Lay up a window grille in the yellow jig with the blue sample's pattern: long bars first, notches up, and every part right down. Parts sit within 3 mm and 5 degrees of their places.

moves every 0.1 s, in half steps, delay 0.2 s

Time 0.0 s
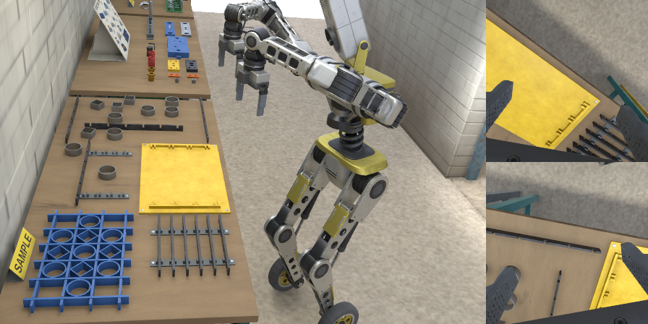C530 R505684722500600500554500416110e538641785 L522676628500600500554500416110e584637593

hold
B501500497
B504500490
B509500480
B514500470
B519499460
R500500502 L498500502 B522499451
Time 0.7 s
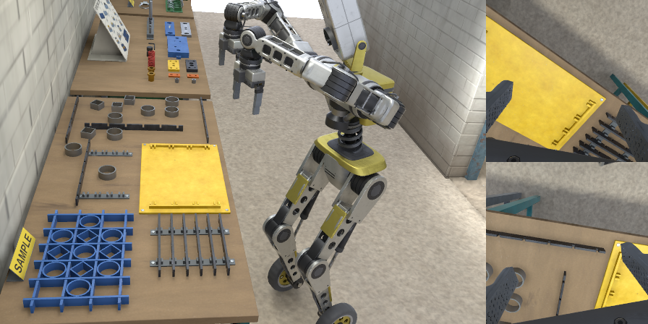C530 R504684726500600500549500413110e541641787 L516676631500600500549500413110e576637594

B526499443
B529498436
B531498430
B533498425
R502500502 L500500502 B535497421
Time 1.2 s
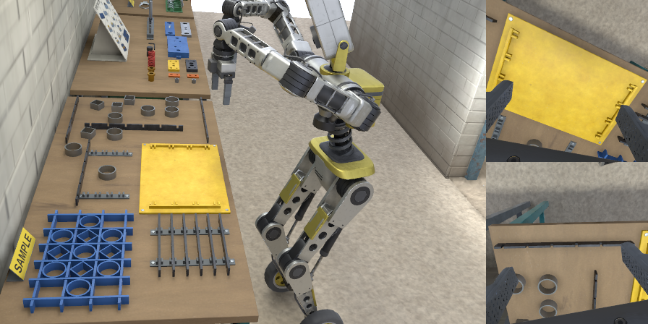C530 R502684744500600500529500404110e552641795 L493676648500600500529500404110e543637599

B536497419
B537497418
B537497419
R500500500 B536497420
B534498423
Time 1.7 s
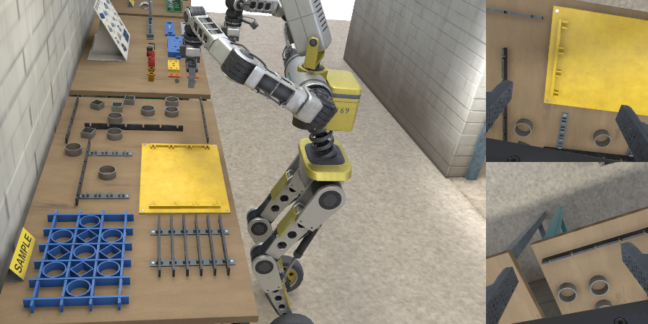C530 R507684767500600500499500400110e569642802 L469676679500600500499500400110e502637617

B532498427
B530498433
B527498439
B524499447
R500500498 B520499455
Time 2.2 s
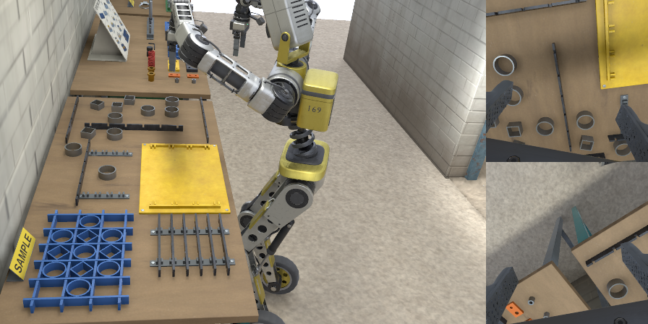C530 R516684786500600500473500404110e585642803 L456676710500600500473500404110e473637642

B516500464
L500500498 B511500474
R500500500 B507500484
R498498498 L500500496
hold
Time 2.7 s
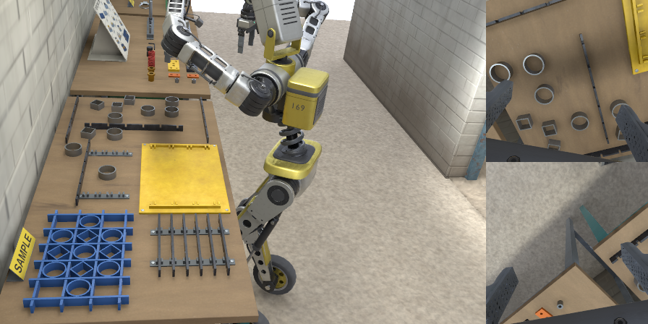C530 R521685794500600500462500408110e592642803 L454676725500600500462500408110e461637655

R500500500
hold
hold
hold
hold
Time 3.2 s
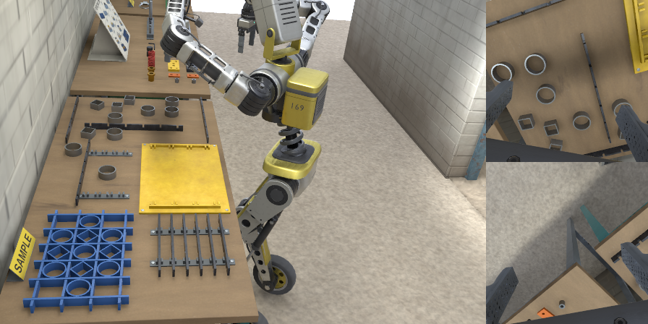C530 R521684794500600500462500408110e592641802 L454676725500600500462500408110e461637655

L504506502500494500460
L508512503500486500460
L514522505500474500460
L515528508500466500460
L519532510500462500465
L519532510500462500500
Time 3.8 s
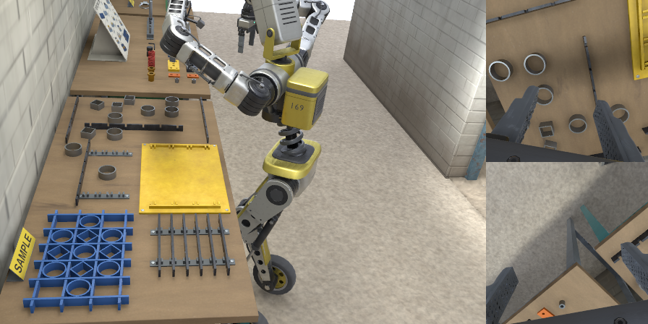C530 R521684794500600500462500408110e592641802 L456680726500600500475500403044e461638655

L519532508500462500500
L519532508500462500500
L519532510500462500500
L519532510500462500500
L517532510502462500500
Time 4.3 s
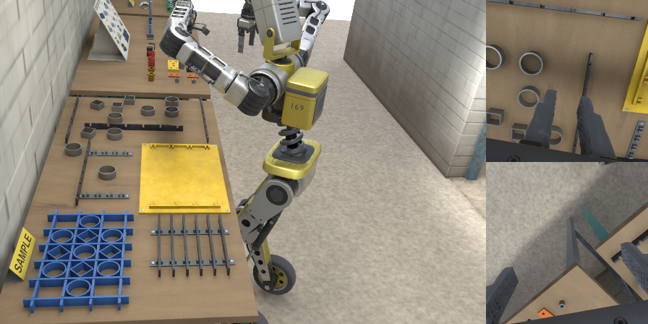C530 R521684794500600500462500408110e592641802 L461688728500600500510500400024e460639657

L519532508502462500500e503498506
L519532508500462500500e505496509
L519530510500462500500
L519530510500462498500
L519532508500462498500
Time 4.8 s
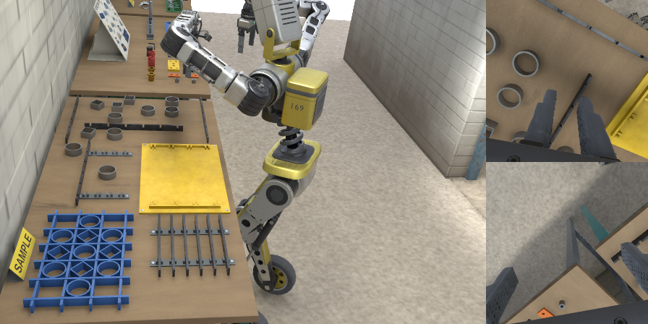C530 R521684794500600500462500408110e592641802 L466697731499600500544500410024e461639659

L519532508500462500500
L519532510500462500500
L519532510500462500500
L519532508500462500500
L519532508500462500500
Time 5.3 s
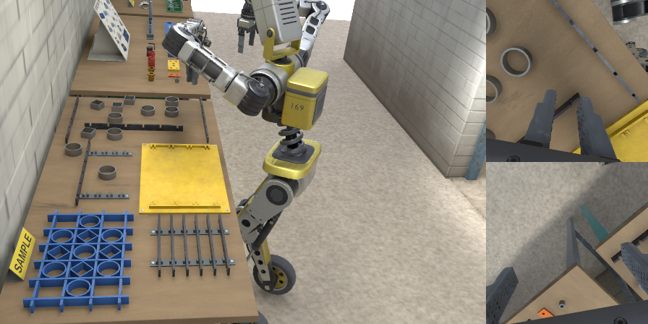C530 R521684794500600500462500408110e592641802 L471705733500600500572500431024e462641663

L517532508500462500500
L519532510500462500500
L519532510500462500500e510498519
L519532510500462500500
L519530508502462500500
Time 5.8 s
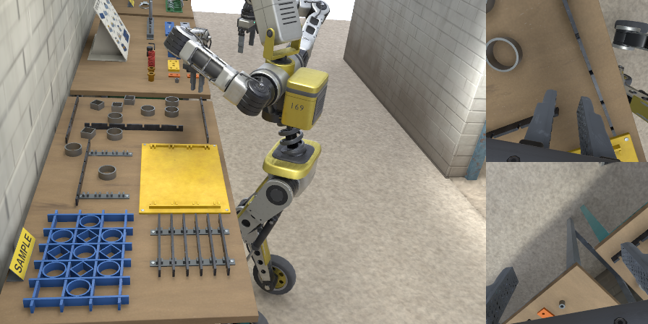C530 R521684794500600500462500408110e592641802 L476714736500600499592500460024e464641668

L519532508502462500500
L519532510500462500500
L519532510500462500500
L517530508500462500500
L514524505500470500500
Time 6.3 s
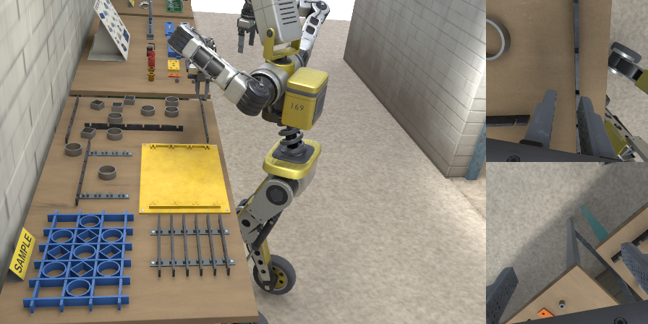C530 R521684794500600500462500408110e592641802 L481723738500600500600500494024e466642673

L510516505500480500500
L506508503
L502502500500498500500
hold
hold
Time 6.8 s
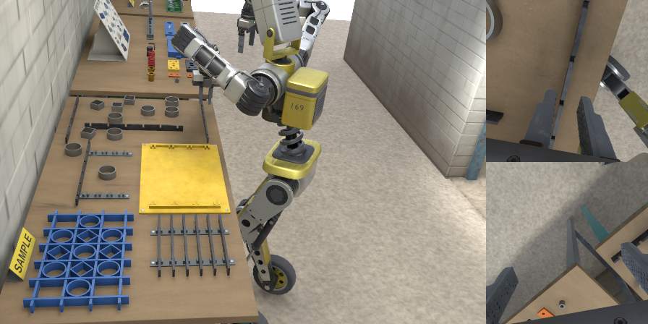C530 R521684794500600500462500408110e592641802 L484727739500600500599500514024e467643675

L500512500
L500528500
L500548500
L500560500
L500562500
L500556500
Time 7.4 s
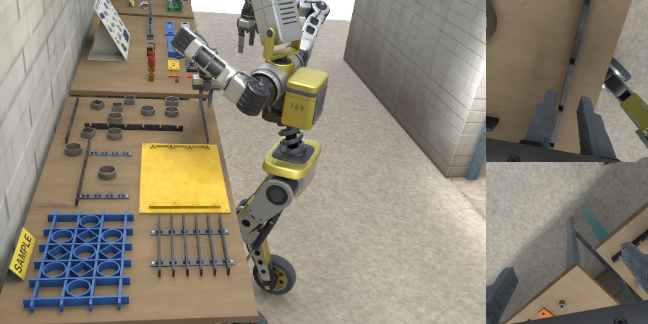C530 R521684794500600500462500408110e592641802 L484735739500600500599500514024e467648678

L500542500
L500526500
L500512500500498500500
hold
hold
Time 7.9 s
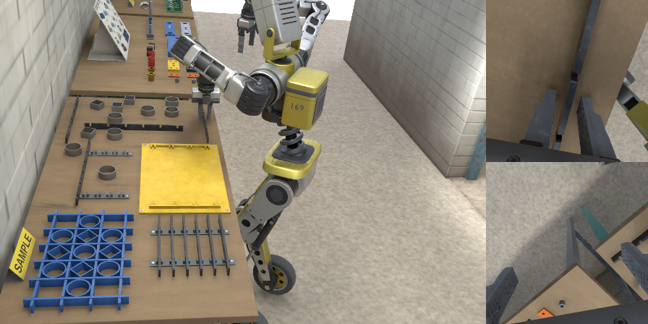C530 R521684794500600500462500408110e592641802 L484746739500600500599500514024e466654680

L500498500500500500476
hold
hold
hold
hold
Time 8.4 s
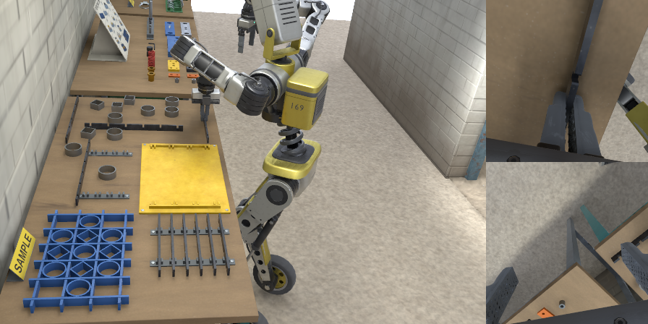C530 R521684794500600500462500408110e592641802 L484746739500600500599500514006e467654680

hold
L500482500
L500464500
L500446500e503464486
L498436496e504458482
L494432479
L490440457
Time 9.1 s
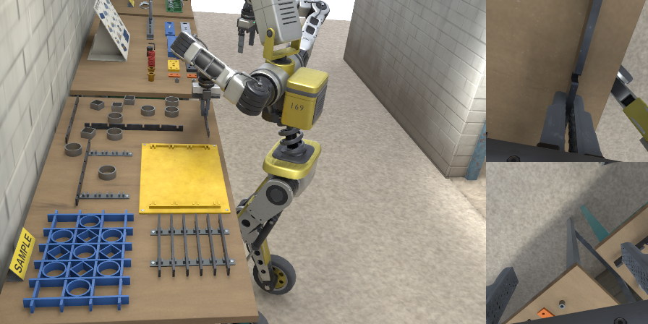C530 R521684794500600500462500408110e592641802 L484736739500600500599500515006e467647677

L487460430
L481480412
L478492399
L476496395
L478498393e487480406
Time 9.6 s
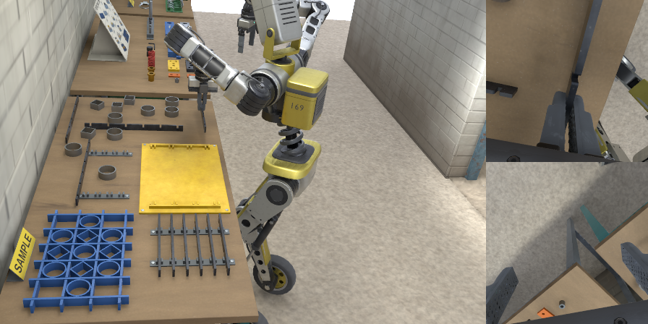C530 R521684794500600500462500408110e592641802 L479728720500600500599500515006e462638659

L478500393e494482403
L478498395e498488399
L476498393e503498392
L474498393e506514382
L476498393e505544366
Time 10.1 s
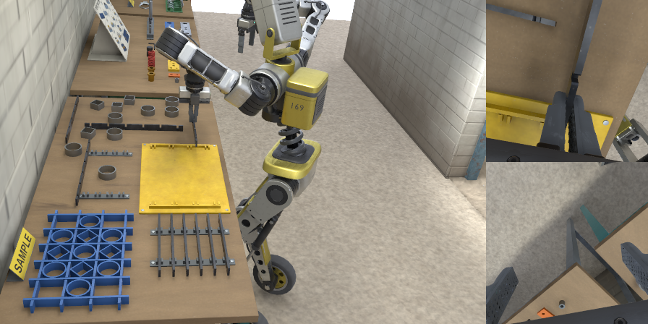C530 R521684794500600500462500408110e592641803 L473727692500600500599500515006e460635632

L476498393e512572355
L476498393e531582354
L476500393e550590360
L476498393e569586372
L479498389498500502500
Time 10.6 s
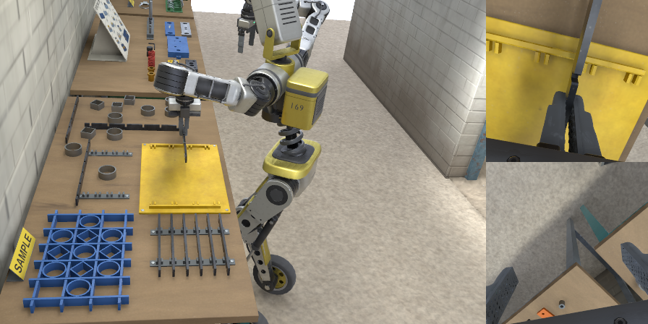C530 R521684794500600500462500408110e592641802 L467727664500600501599500514006e466652594

L485498392
L490500397
L498504403
L500520422
L500536444
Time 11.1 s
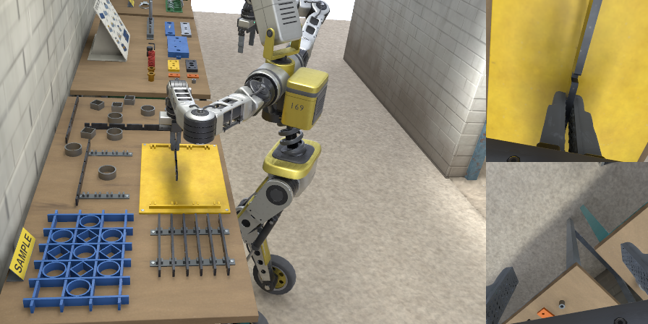C530 R521684794500600500462500408110e592641803 L464728637500600501599500514006e492672569

L499542470
L499536488
L500520498
L500506500
hold
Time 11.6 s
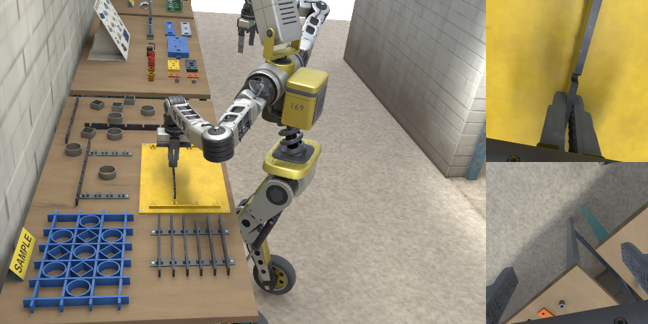C530 R521684794500600500462500408110e592641802 L464737629500600500599500514006e500677566

hold
L500504498496500500500
L498512498492500497500
L498516500
L500514502
L502512502
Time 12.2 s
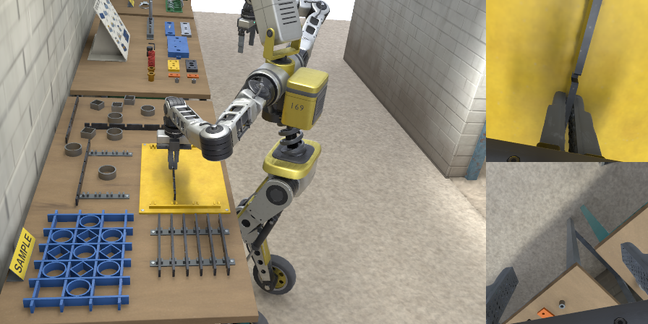C530 R521684794500600500462500408110e592641802 L464739629501600497599500514006e497676567

L500508504
L497506506502500502500
L500506502506500503500
L500508500
L500508500504500500500
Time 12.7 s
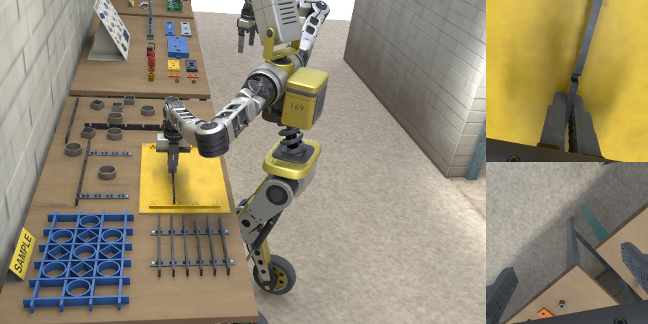C530 R521684794500600500462500408110e592641802 L464743629500600497599500514006e497676567

L500504500
hold
hold
L500498500
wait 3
L500500500500500500512
hold
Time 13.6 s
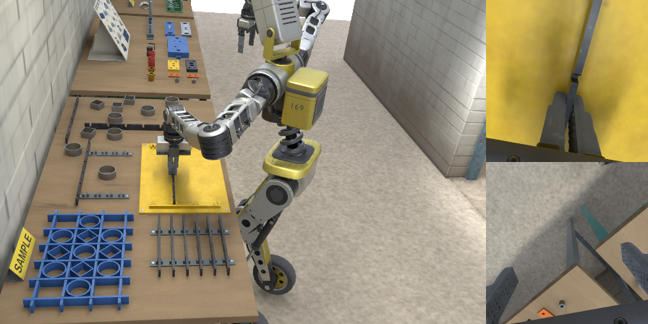C530 R521684794500600500462500408110e592641802 L464744629500600500599500514006e498676567

hold
hold
L500494500
L500478500
L498458500
L496442500
